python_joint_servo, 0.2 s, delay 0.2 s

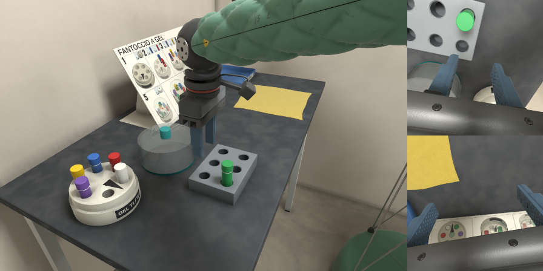R joints 103 25 -86 96 -78 98 -108, 760 26 229, 0 0 -100, 0 100 0, 110. L joints -34 126 28 106 116 -71 25, 722 453 151, 0 0 -100, 11 99 0, 46. Torso joints 549. Base. Camera 541 895 474, 32 -78 -53, -93 -37 -3
right.servo_j([1.793, 0.432, -1.493, 1.669, -1.358, 1.715, -1.881])
right.gripper.move(0.110)
left.servo_j([-0.590, 2.199, 0.486, 1.858, 2.016, -1.246, 0.436])
left.gripper.move(0.046)
torso.move(0.549)
base.move(0.000, 0.000, 0.000)

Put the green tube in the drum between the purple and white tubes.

right.servo_j([1.792, 0.431, -1.494, 1.667, -1.359, 1.715, -1.883])
left.servo_j([-0.541, 2.163, 0.451, 1.982, 1.979, -1.227, 0.520])
